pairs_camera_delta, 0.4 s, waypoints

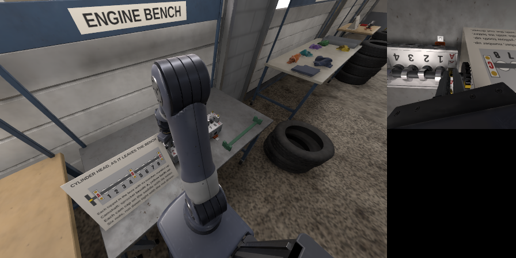R -131 86 738, 0 67 74, -51 64 -58, 9. Base. Head -40 48. Camera 778, 0 -67 -74

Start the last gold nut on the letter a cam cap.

position x=+0 y=+0 z=+0 rotation rx=+0.0 ry=+0.1 rz=+0.0 grip=+34 | base forward=+0 left=+0 turn_left=+0.0 | head pan=+0.2 tilt=+0.0
